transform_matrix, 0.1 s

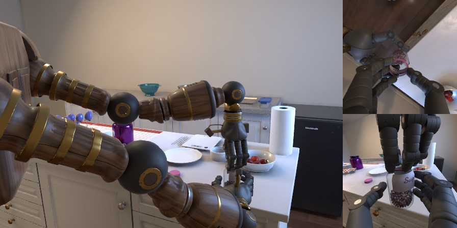R 718 89 105, 41 91 2, 91 -41 1, 58, tips 0 -39 145, 23 37 147, 0 37 147, -23 37 147. L 725 94 161, 0 -5 -100, 11 99 -5, 34, tips 0 22 144, 23 -22 146, 0 -29 147, -23 -12 143. Camera 283 -649 540, 29 93 -24, 95 -31 -3
right matrix: -0.013 0.913 0.407 0.718 -0.015 -0.407 0.913 0.089 1.000 0.006 0.020 0.105; gripper: 0.058; thumb: 0.000 -0.039 0.145; index: 0.023 0.037 0.147; middle: 0.000 0.037 0.147; ring: -0.023 0.037 0.147
left matrix: -0.994 0.111 -0.002 0.725 0.111 0.993 -0.047 0.094 -0.003 -0.047 -0.999 0.161; gripper: 0.034; thumb: 0.000 0.022 0.144; index: 0.023 -0.022 0.146; middle: 0.000 -0.029 0.147; ring: -0.023 -0.012 0.143

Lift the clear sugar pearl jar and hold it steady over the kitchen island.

right matrix: -0.013 0.913 0.408 0.719 -0.015 -0.408 0.913 0.086 1.000 0.006 0.019 0.105; gripper: 0.038; thumb: 0.000 -0.034 0.145; index: 0.023 0.032 0.147; middle: 0.000 0.032 0.147; ring: -0.023 0.032 0.147
left matrix: -0.994 0.111 -0.003 0.725 0.111 0.993 -0.047 0.093 -0.002 -0.047 -0.999 0.161; gripper: 0.019; thumb: 0.000 -0.001 0.135; index: 0.023 -0.008 0.142; middle: 0.000 -0.006 0.140; ring: -0.023 -0.010 0.143
